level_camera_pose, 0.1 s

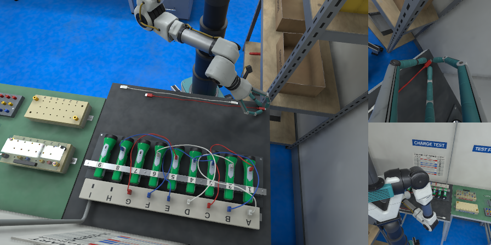R 327 778 432, 72 69 -10, 22 -36 -91, 20, tips 0 -16 199, 15 9 200, -14 9 200. Base. Camera 1594, 0 91 42, 100 0 0
R582695358572569490522464409020t500500500i500500500m500500500 B500500500

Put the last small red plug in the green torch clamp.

R582696358571569490523464409020t500501501i498498500m502498500
